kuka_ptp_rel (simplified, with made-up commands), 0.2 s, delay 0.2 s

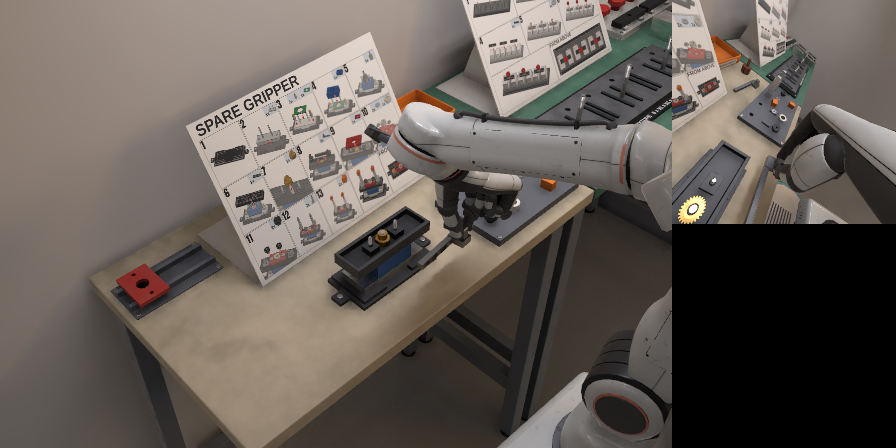R joints -14 -16 122 -68 102 77, 424 -47 93, 1 0 -100, 4 -100 0, 0, tips 20 52 176, 23 78 178, 9 64 90, -14 60 80, -31 59 73. Torso joints 345. Base. Camera -169 690 942, 58 -46 -67, -65 -76 -4

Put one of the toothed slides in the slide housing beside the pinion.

PTP_REL {A1 0.03, A2 -0.14, A3 -0.38, A4 -0.22, A5 0.53, A6 -0.57}
